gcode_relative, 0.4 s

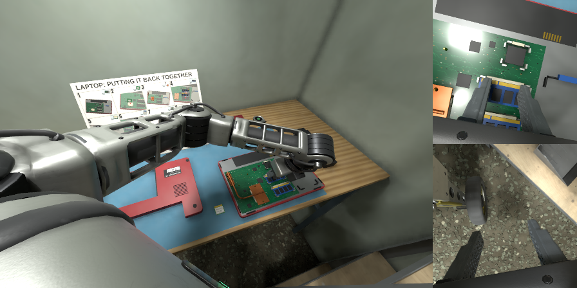R -37 -281 498, 15 -5 -99, 15 -99 8, 60. L 465 -6 888, 23 24 -95, 73 -69 0, 36. Base. Head 28 47. Camera 110 37 1349, 60 32 -73, 47 -88 0

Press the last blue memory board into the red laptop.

T2 G91 G1 X0.1 Y0.1 Z-7.6
